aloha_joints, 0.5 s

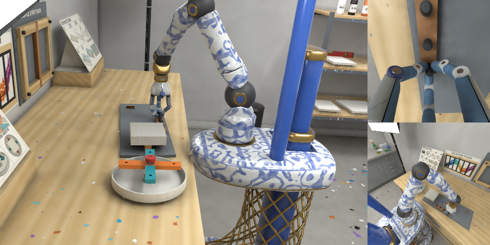R joints 10 26 -37 121 24 41 -37, 346 -252 905, 0 1 -100, 90 -43 -1, 9, tips 0 -11 146, 11 7 146, -11 7 146. Torso joints 531. Base. Camera 357 1231 1475, -8 -92 -38, -100 5 8
[0.182, 0.447, -0.637, 2.114, 0.412, 0.710, -0.652, 0.06, 0.000, -0.011, 0.146, 0.011, 0.007, 0.146, -0.011, 0.007, 0.146, 0.531, 0.000, 0.000, 0.000]

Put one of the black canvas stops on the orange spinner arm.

[0.070, 0.317, -0.701, 2.138, 0.295, 0.785, -0.527, 0.18, 0.000, 0.015, 0.128, -0.021, -0.012, 0.118, 0.020, -0.012, 0.119, 0.531, 0.000, 0.000, 0.000]
